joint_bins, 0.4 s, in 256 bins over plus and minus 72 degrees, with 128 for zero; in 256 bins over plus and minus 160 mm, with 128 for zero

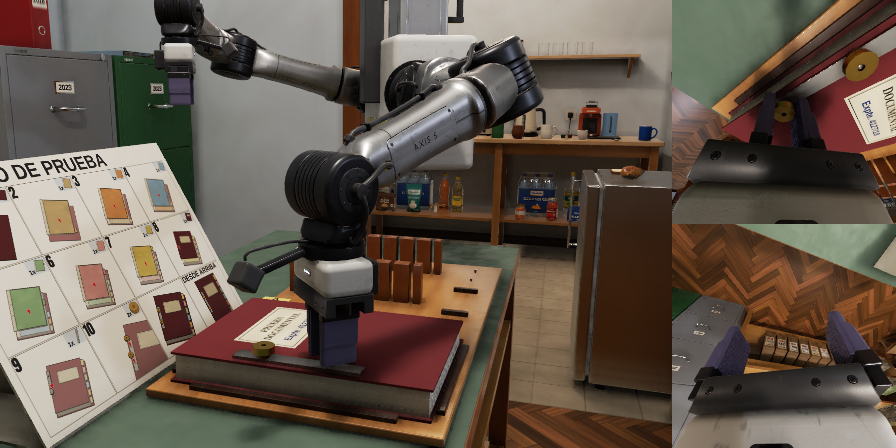R joints 103 -1 -81 74 -80 102 -104, 508 102 330, 0 0 -100, 0 100 0, 94. L joints 11 94 -36 63 106 -69 163, 310 796 74, 0 1 -100, 25 -97 0, 22. Torso joints 331. Base. Camera 405 1439 340, -15 -97 -20, -99 15 0

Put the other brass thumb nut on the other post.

128 128 128 128 128 128 128 255 128 128 128 128 128 129 128 0 128 128 128 128
